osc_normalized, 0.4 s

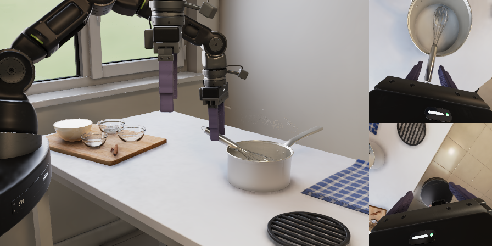R 462 8 324, 0 0 -100, 0 -100 0, 110. L 568 421 131, 5 -2 -100, -29 -96 0, 50. Camera 540 -910 525, -5 96 -26, 100 5 -1

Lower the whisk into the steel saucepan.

[0.000, 0.001, 0.000, 0.000, 0.000, 0.000, -1.00, 0.001, -0.004, 0.036, 0.000, 0.000, 0.000, 0.08]
